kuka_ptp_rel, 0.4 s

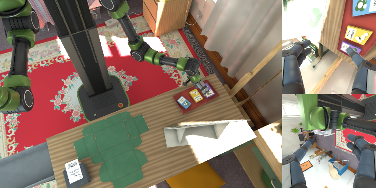R joints 16 79 99 9 93 -7, 283 -300 1695, -74 17 -65, 66 1 -75, 91, tips 0 -55 145, 12 53 146, -12 53 146. L joints 36 19 93 -15 -104 -30, 561 582 1027, 60 33 -73, -78 4 -62, 91, tips 0 55 146, 12 -53 147, -12 -53 147. Torso joints 730. Base. Camera 933 -13 2198, -38 18 -91, 40 92 1

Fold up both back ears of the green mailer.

R: PTP_REL {A1 -0.89, A2 -10.34, A3 -6.71, A4 -0.72, A5 -23.27, A6 2.15}
R: GRIP(53.1)
R: SET_thumb({thumb_x 0.0, thumb_y 16.5, thumb_z -15.0})
R: SET_index({index_x 0.0, index_y -17.0, index_z -16.2})
R: SET_middle({middle_x 0.0, middle_y -17.0, middle_z -16.2})
L: PTP_REL {A1 -6.85, A2 -7.63, A3 4.11, A4 13.11, A5 7.44, A6 17.89}
L: GRIP(56.6)
L: SET_thumb({thumb_x 0.0, thumb_y -14.7, thumb_z -12.3})
L: SET_index({index_x 0.0, index_y 14.9, index_z -12.4})
L: SET_middle({middle_x 0.0, middle_y 14.9, middle_z -12.4})
